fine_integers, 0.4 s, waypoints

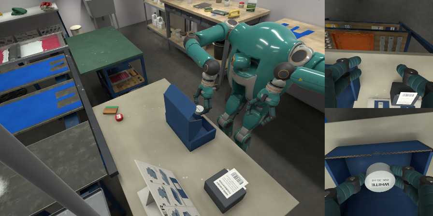R 515 72 137, 24 0 -97, 5 100 1, 40, tips 0 -29 145, 12 26 146, -12 31 147. L 357 291 164, 27 0 -96, 2 100 0, 60, tips 0 39 145, 12 -38 147, -12 -38 146. Base. Camera 979 591 817, -31 -65 -69, -86 50 -9
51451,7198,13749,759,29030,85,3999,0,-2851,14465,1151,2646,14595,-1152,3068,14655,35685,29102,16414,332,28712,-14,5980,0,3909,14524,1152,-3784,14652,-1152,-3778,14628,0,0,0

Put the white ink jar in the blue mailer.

54716,11481,7316,725,28973,174,2541,0,-1280,14040,1152,1637,14365,-1152,1428,14285,35667,29090,16356,337,28711,-40,5997,0,3943,14534,1152,-3811,14656,-1152,-3805,14631,12,6,4
